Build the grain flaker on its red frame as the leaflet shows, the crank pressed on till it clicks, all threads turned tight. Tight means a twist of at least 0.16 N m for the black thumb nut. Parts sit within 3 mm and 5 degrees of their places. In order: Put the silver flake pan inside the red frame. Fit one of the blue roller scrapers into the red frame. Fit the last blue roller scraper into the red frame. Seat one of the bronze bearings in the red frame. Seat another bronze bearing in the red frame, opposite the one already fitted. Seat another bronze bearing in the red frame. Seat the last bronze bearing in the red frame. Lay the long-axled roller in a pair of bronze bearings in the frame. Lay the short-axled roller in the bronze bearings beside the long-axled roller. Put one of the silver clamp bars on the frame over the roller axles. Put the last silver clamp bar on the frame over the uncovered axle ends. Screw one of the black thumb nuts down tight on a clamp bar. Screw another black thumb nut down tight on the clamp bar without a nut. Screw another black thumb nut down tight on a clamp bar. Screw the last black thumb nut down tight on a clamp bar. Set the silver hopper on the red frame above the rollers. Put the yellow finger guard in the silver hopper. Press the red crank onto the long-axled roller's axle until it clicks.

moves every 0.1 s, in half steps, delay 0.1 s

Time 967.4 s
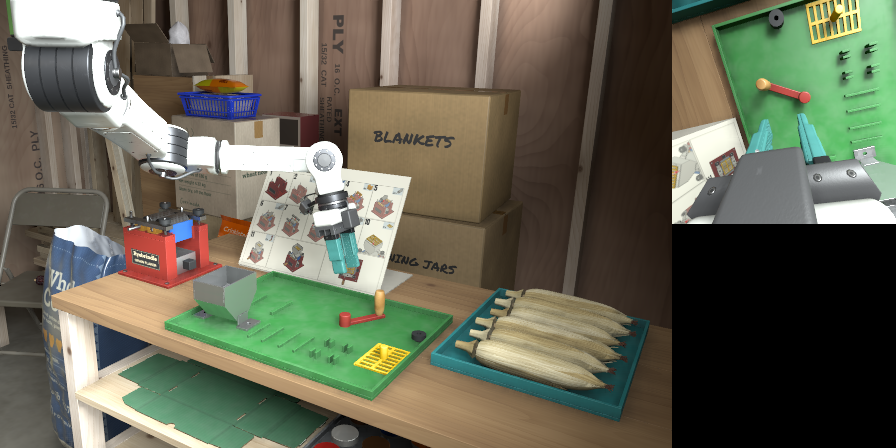C516 R509611545523596485443500418038e411551559

R589518430493496494500e578518475
R589520430496496493500e577516470
R588524432496496493500e576514466
R583530437496496493500
R572534444498496493500
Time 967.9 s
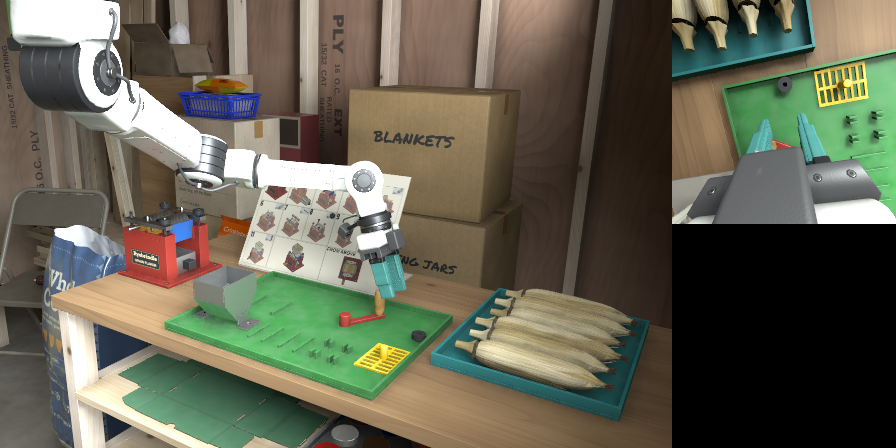C516 R532617527529594481446499416038e432555552

R554538457497496495500
R533538474
R515528490
R505512497501500498500
hold
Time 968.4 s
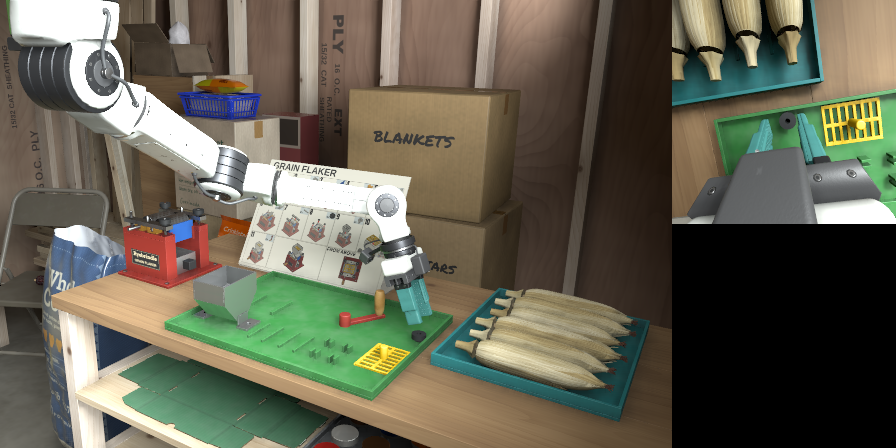C516 R543626519531593480448499415038e443560543

hold
hold
R499512498
R497524495
R495530494501502498500
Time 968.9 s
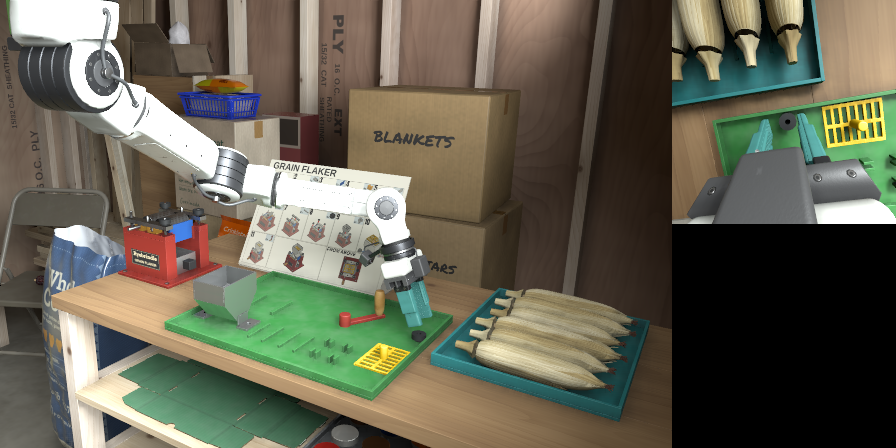C516 R542628519532593480448499415038e443560543

R497528497
R498526499
R501522498e506502495
R499512498
R498504499
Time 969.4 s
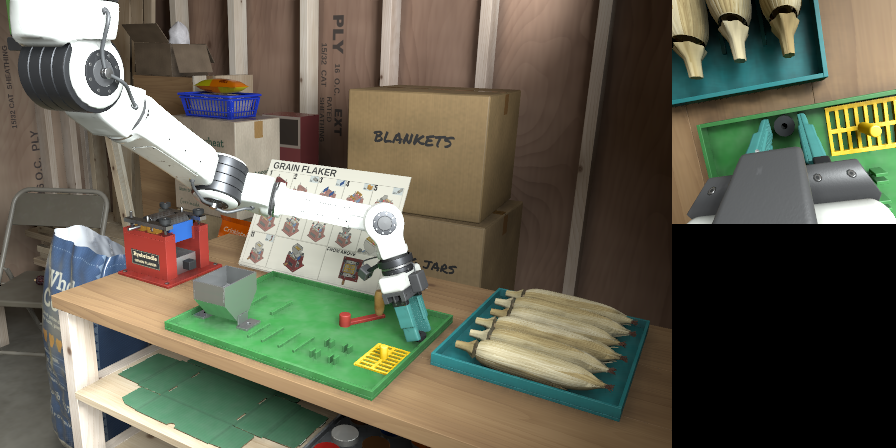C516 R542635518532592480447500415038e443563541

hold
hold
R500498500502500501462
hold
hold
R500500500
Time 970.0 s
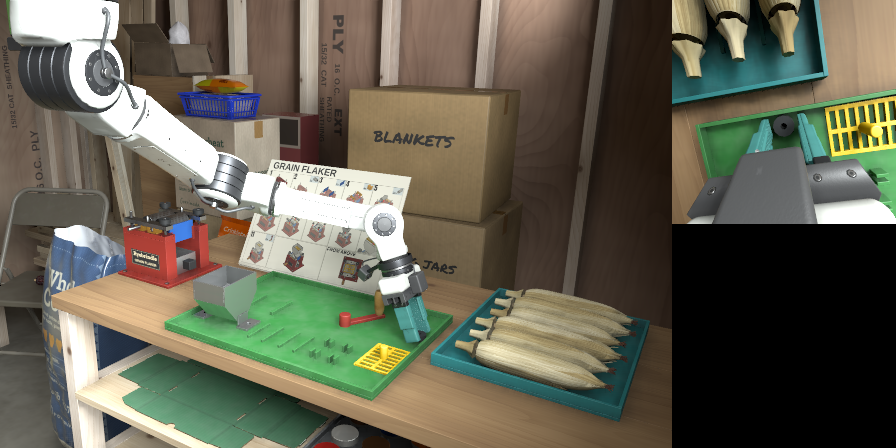C516 R542635518532593481447501415038e443563541

hold
hold
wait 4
R499502502
hold
hold
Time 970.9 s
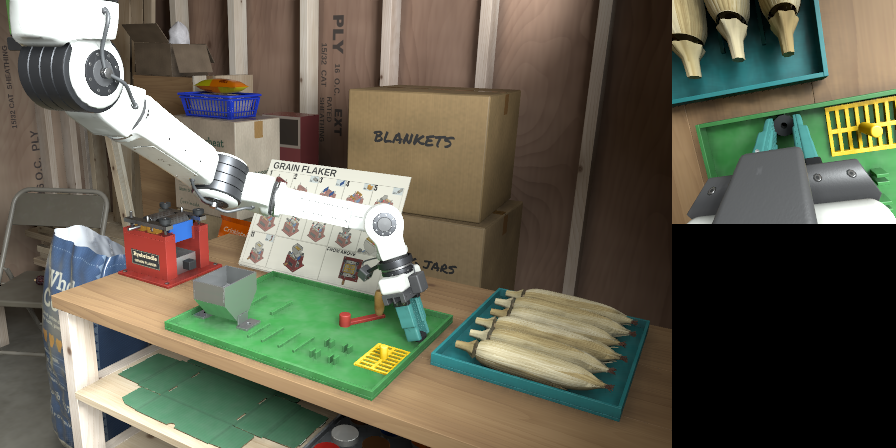C516 R542635518532593480447501415026e443563541

R500482500
R495460503500498500500
R482434511500488500500
R462424522500478500500
R439432539500466500500e429484544
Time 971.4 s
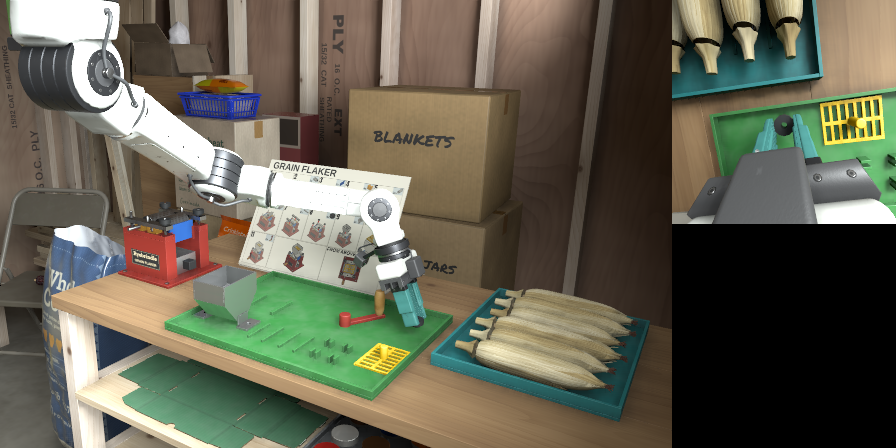C516 R539625520534593483452501412026e440561544

R420448548498456501500e411492541
R410464553498450501500e401500532
R405472556499448502500
R404478558499448502500
R402480557500448500500
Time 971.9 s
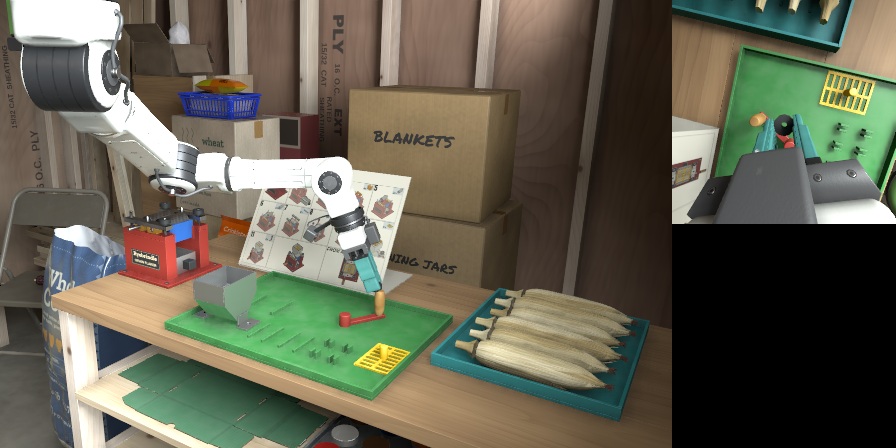C516 R518614533538592497491501400026e418559553

R402482559500446500500e401510498
R402482559499446502500e406506494
R402482559499446502500e412506489
R400482558500446500500e413504483
R400482558500446500500
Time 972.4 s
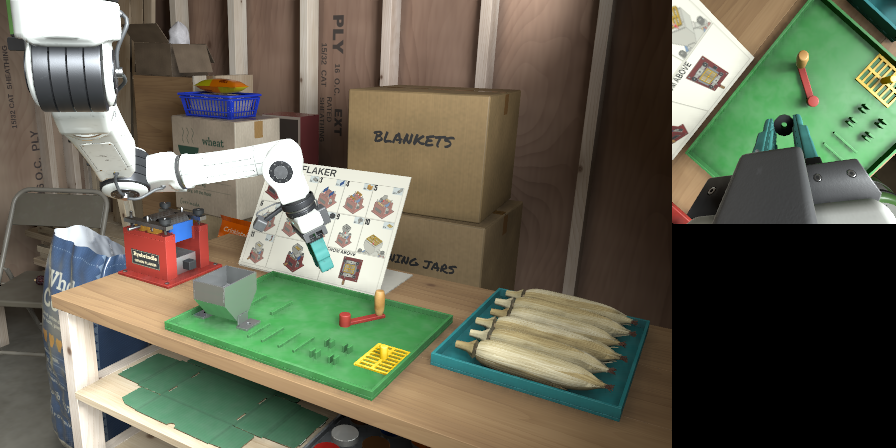C516 R492609549535592515538500408026e392562552

R400482557499448502500
R400482557499448502500
R400482558499446502500
R398482558500446500500e434498470
R398482556500446500500e437496471
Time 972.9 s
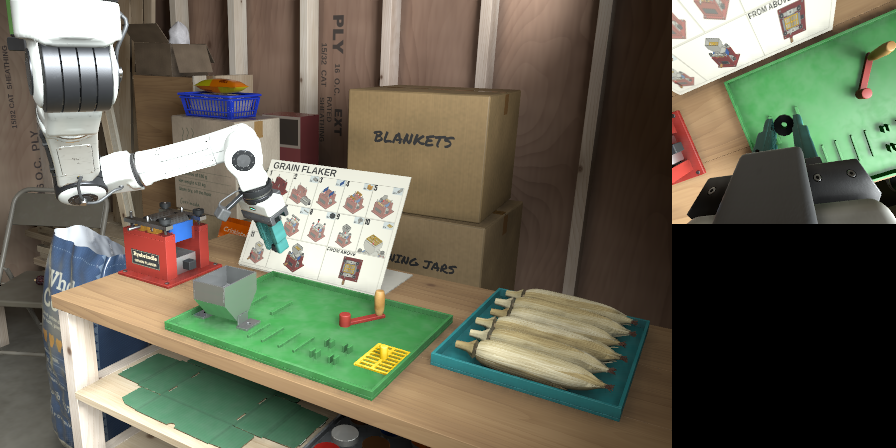C516 R466604563525592529577500436026e372563545

R398480556500446500500e444496471
R398480556498446501500e450498471
R398480556499448502500e456496471
R399482554500448500500e460496472
R399482554500446500500e463494477
